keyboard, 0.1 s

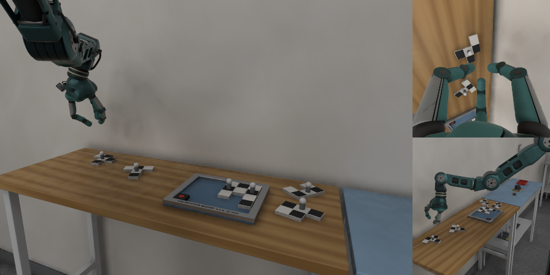R -380 171 934, 18 91 38, 79 -37 49, 29, tips 0 -23 152, 20 12 152, -19 11 152. Camera 328, 0 24 97, 100 -1 0

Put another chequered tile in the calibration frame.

> f5
